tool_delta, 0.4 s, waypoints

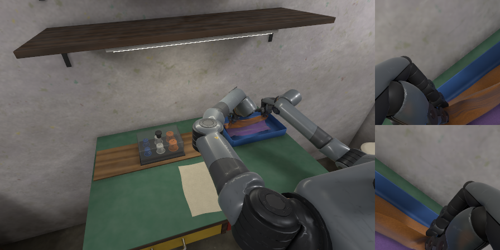R 405 638 929, -6 98 20, -24 -21 95, 0, tips 17 32 123, 23 45 123, 6 43 122, -14 43 57. L 222 638 876, -5 98 20, 24 20 -95, 0, tips 16 -36 124, 24 -49 125, 6 -47 125, -14 -42 56. Base. Camera 715, -2 61 80, 100 4 0

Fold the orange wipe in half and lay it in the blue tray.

R499463517502500500500t503524491i499490495m500493495r500500500 L500539517498500500500t504471487i499515493m500512493r500500500 B500500500
